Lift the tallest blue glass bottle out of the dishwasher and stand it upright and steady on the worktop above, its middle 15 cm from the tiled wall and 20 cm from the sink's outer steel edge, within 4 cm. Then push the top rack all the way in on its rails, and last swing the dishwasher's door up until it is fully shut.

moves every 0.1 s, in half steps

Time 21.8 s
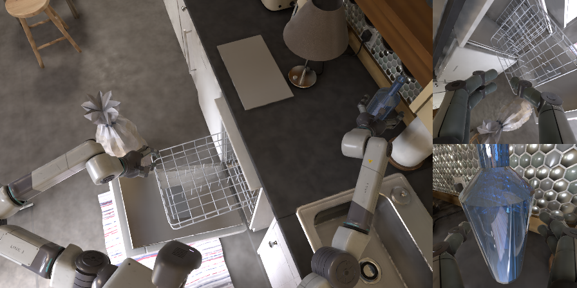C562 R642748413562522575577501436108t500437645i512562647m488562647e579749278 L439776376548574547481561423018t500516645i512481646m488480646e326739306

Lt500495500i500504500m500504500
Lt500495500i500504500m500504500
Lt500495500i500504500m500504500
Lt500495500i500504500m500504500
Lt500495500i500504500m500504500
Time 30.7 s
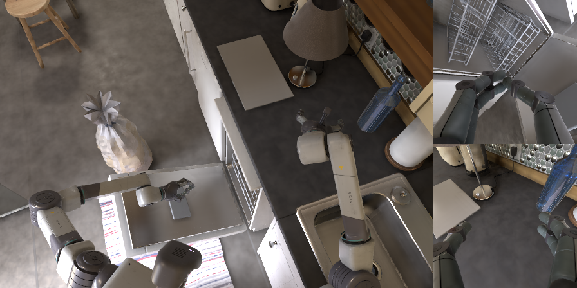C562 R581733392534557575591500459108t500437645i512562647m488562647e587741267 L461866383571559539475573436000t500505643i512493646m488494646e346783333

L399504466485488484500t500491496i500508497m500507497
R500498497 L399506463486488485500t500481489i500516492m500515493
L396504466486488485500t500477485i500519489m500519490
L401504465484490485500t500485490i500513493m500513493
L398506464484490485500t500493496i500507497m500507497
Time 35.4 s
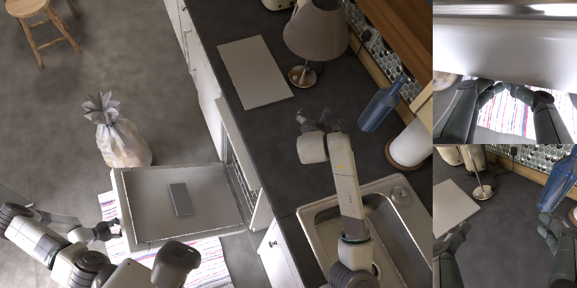C562 R581733392534557575591500458108t500437645i512562647m488562647e587741267 L382900348555573540545515412000t500505643i512494646m488493646e330767317

L557406519502502499500t500501501
L559410521t500490496i500507497m500508497
L563410523t500481489i500515492m500516492
R502498496 L568410524t500477485i500519490m500519489
L570414522t500484490i500513493m500513493e491470474
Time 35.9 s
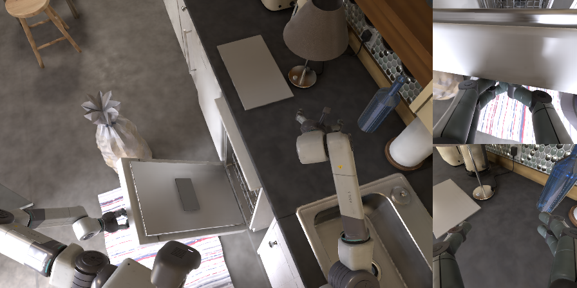C562 R581733392534557575591500458108t500437645i512562647m488562647e587741267 L395878353555573541545515412000t500499640i512497644m488497644e325753308

L571416521502502499500t500492496i500507497m500507497
L575418523t500499500i500502500m500501500
L578420524t500505502i500496502m500496502
L579422525503504500500t500505501
L580426522t500504501
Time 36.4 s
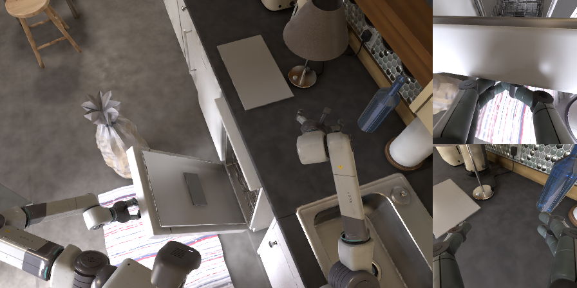C562 R581733392534557575591500458108t500437645i512562647m488562647e587741267 L412859359556572541545515412000t500503642i512496646m488494646e323747304

L581428524502502499500i500497501
L585428526
L587430525
L587434525
L588436526
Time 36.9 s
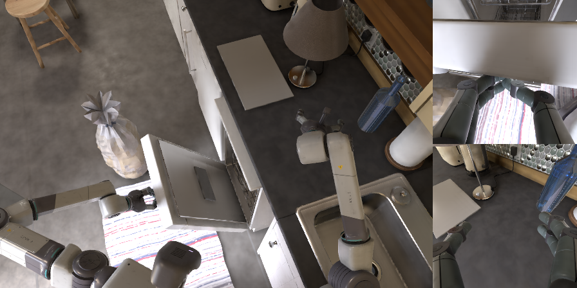C562 R581733392534557575591500458108t500437645i512562647m488562647e587741267 L432843365555573541545515412000t500504642i512495645m488493646e324751308

L592438528
L592440528502500496500m500501500
L592446528
L592448528504500495500m500501499
L595450529504500495500
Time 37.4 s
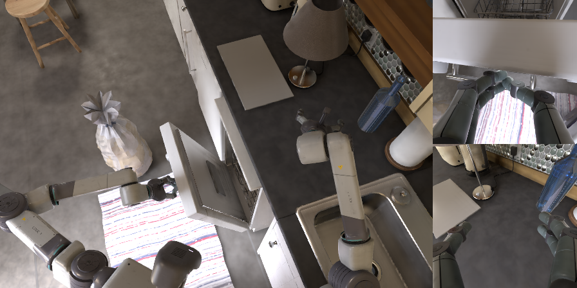C562 R581733392534557575591500458108t500437645i512562647m488562647e587741267 L454830372557571542545515412000t500504642i512495645m488494646e332760323

L595450529505500494500t500500501i500498501
L596452530505500494500m500501500
L596454530505500494500e572530571
L596458530505500494500e576524568
L592464528505500494500i500499501
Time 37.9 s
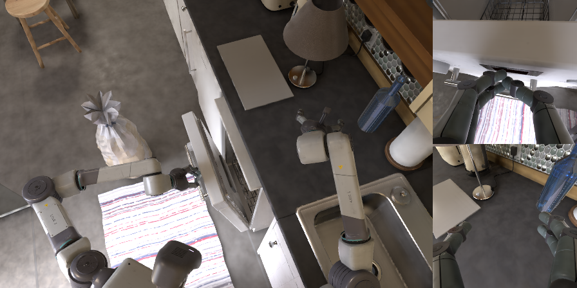C562 R581733392534557575591500458108t500437645i512562647m488562647e587741267 L478820380559568544546516413000t500504643i512495646m488494646e348768340

L588468526504500495500
L584474524502498493500
L579474525
L574476522504500495500t500499500
L570478520504500495500i500500501
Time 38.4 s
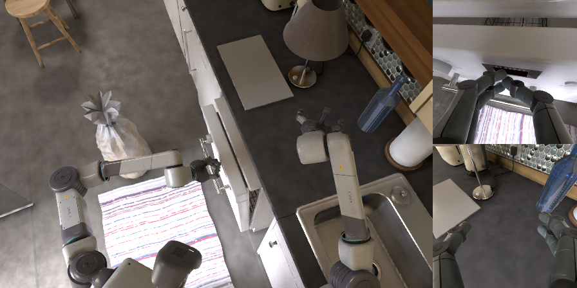C562 R581733392534557575591500458108t500437645i512562647m488562647e587741267 L497815387561565545548515413000t500504643i512494646m488494646e366773351

L560486517504500495500
L551488514i500501500
L537492509
L529492508502498499500t500499500
L525492506
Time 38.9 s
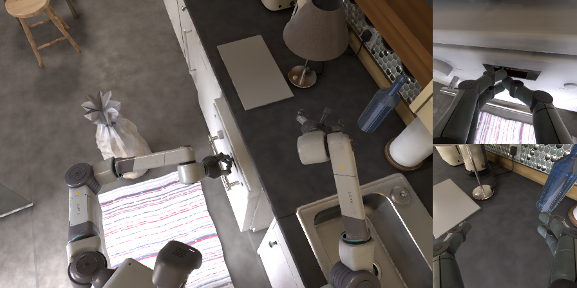C562 R581733392534557575591500458108t500437645i512562647m488562647e587741267 L508814390562563547549516414000t500504643i512495646m488494646e377775355

L514494502
hold
R503498498 L511494502
R505498496 L513494500
R505498496 L512492499t500500501m500501500
L496490491t500515506i500484506m500485504
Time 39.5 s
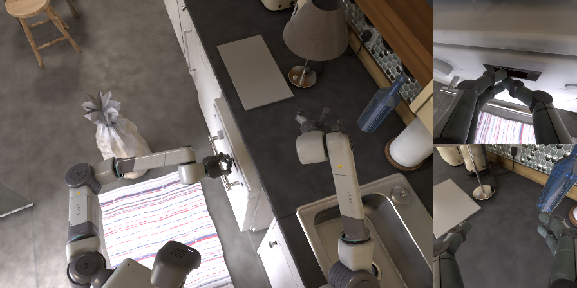C562 R580733392534557575591500458108t500437645i512562647m488562647e587741267 L508814390562563547549516414000t500503644i512495645m488494647e378775355

L473486481t500543508i500454507m500463506e472488493
L440484467498498501500t500565502i500443503m500439501
L416478456492492503500t500554497i500455499m500454499
L410476450485484506500t500534494i500466493m500463494
L417474453479478509500t500517495
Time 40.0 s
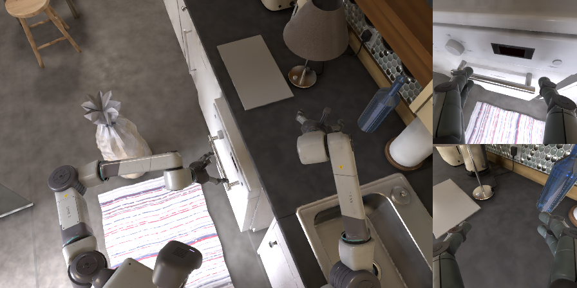C562 R580733392534557575591500459108t500437645i512562647m488562647e587741267 L493809382558566547553512416114t500568648i512437651m488436650e365770350

L429476459474474512500i500489496
R505498496 L439476463475474514500
R505498496 L443476465475476514500t500500499m500499499
L445478467477476513500t500499500
L455482474482480509500
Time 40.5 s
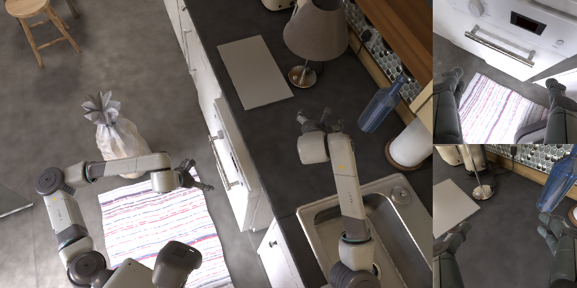C562 R581734392534557575591500459108t500437645i512562647m488562647e587741267 L475804372540581542570502429126t500575645i512426647m488426647e358766347

L470486480488486507500
L484492489
R499498498 L495496496497498502500
hold
hold
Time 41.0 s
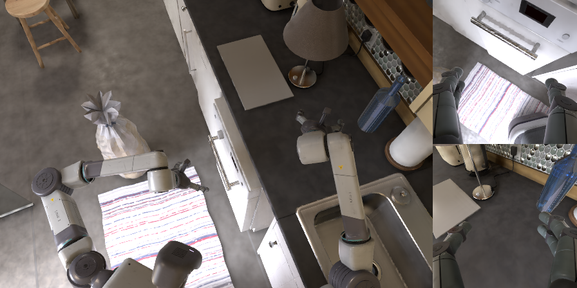C562 R581734392534557575591500459108t500437645i512562647m488562647e587741267 L471803370535585539575500434126t500575645i512426647m488426647e357765347

hold
hold
hold
R500496497
hold
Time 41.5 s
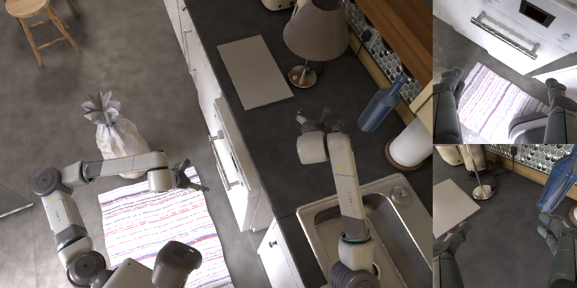C562 R581734392534557575591500458108t500437645i512562647m488562647e587741267 L471803370535585539575500433126t500575645i512426647m488426647e357765347

hold
hold
hold
hold
hold
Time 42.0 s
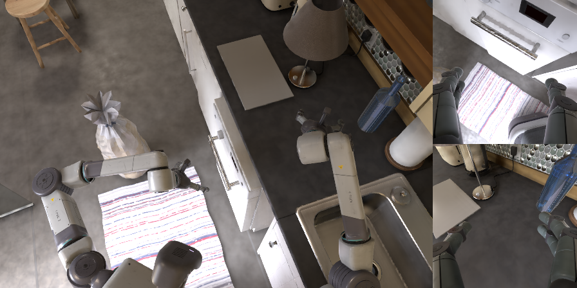C562 R581734392534557575591500459108t500437645i512562647m488562647e587741267 L471803370535585539575500433126t500575645i512426647m488426647e357765347

done
